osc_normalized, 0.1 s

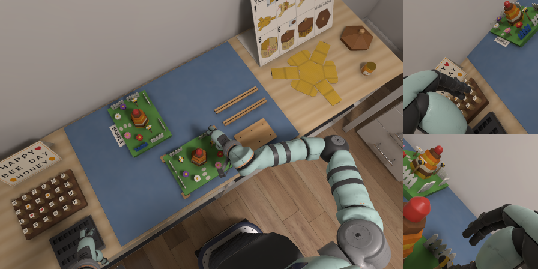R 551 -120 115, 31 1 -95, 95 3 31, 38, tips 13 14 105, 20 65 106, 6 64 106. L 418 354 252, 0 0 -100, -100 -1 0, 81, tips 13 10 103, 18 -89 104, 3 -89 105. Base. Camera 304 82 1098, 28 -17 -95, -52 -85 0

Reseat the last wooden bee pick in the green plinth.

[0.003, -0.001, -0.021, 0.000, 0.000, 0.000, 0.07, 0.000, 0.007, 0.000, 0.000, -0.006, 0.000, 0.000, 0.000, 0.000, 0.000, 0.000, 0.000, 0.000, 0.000, 0.000, -1.00, 0.000, 0.000, 0.000, 0.000, 0.000, 0.000, 0.000, 0.000, 0.000, 0.000, 0.000, 0.000]
